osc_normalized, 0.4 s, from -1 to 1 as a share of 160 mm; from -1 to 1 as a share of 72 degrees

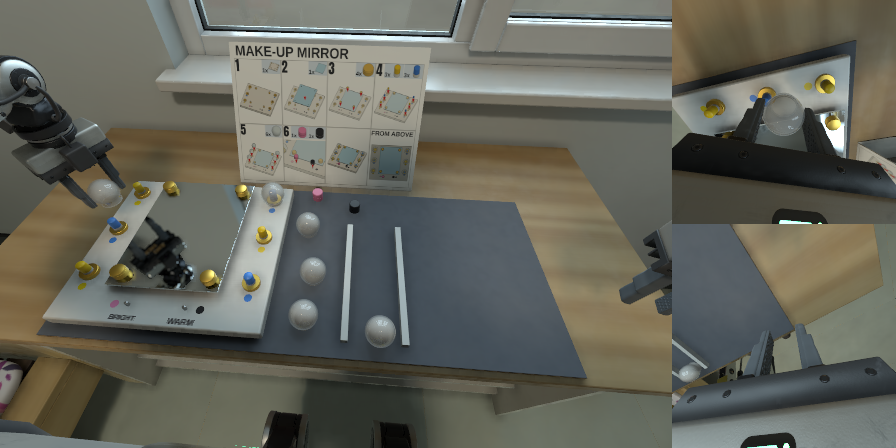R 301 -384 156, 0 0 -100, -30 -95 0, 30. L 468 476 113, -1 -1 -100, 90 -44 0, 49. Base. Head 5 52. Camera 115 6 509, 61 5 -79, 8 -100 0

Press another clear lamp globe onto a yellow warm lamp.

[0.000, 0.000, 0.000, 0.000, 0.000, 0.000, 0.45, 0.294, -0.004, -0.019, 0.004, 0.000, -0.211, 0.30, 0.000, 0.000, 0.000, 0.000, 0.000]
